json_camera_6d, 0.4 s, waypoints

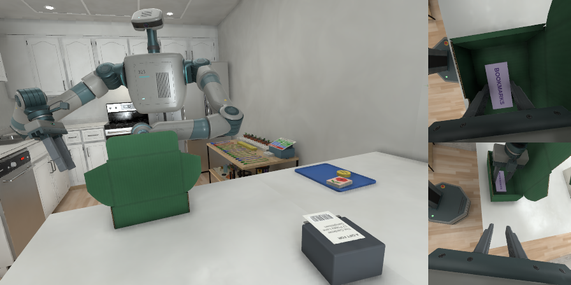R -507 83 759, 44 90 3, 5 1 -100, 35. L -226 222 799, 6 97 22, 32 19 -93, 57. Base. Camera 1325, -6 -97 -22
{"right": {"position": [-0.507, 0.083, 0.759], "rotation": [0.895, -0.444, 0.041, 0.052, 0.013, -0.999], "gripper": 0.035}, "left": {"position": [-0.226, 0.222, 0.799], "rotation": [0.946, -0.127, 0.299, 0.319, 0.188, -0.929], "gripper": 0.057}, "base": [0.000, 0.000, 0.000]}

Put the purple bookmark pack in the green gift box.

{"right": {"position": [-0.507, 0.083, 0.759], "rotation": [0.896, -0.443, 0.041, 0.052, 0.013, -0.999], "gripper": 0.035}, "left": {"position": [-0.226, 0.222, 0.799], "rotation": [0.946, -0.127, 0.299, 0.319, 0.189, -0.929], "gripper": 0.072}, "base": [0.000, 0.000, 0.000]}
